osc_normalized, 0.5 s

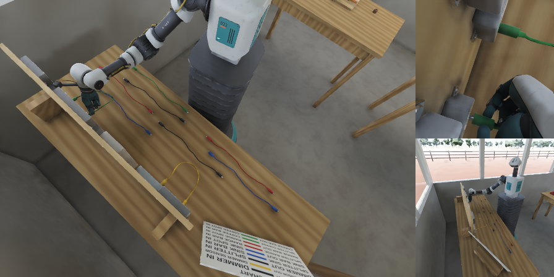R 527 -464 79, 53 52 -67, -23 -67 -70, 2, tips 17 34 106, 19 57 107, 7 45 63, -10 43 56, -22 42 51. Base. Camera 744 179 1009, -38 -8 -92, -45 89 11

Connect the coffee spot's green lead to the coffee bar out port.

[0.039, -0.008, 0.013, 0.010, 0.050, -0.057, 0.99, 0.013, 0.080, -0.058, 0.019, -0.068, -0.061, 0.000, 0.000, 0.000, 0.000, 0.000, 0.000, 0.000, 0.000, 0.000, 0.000, 0.000, 0.000]
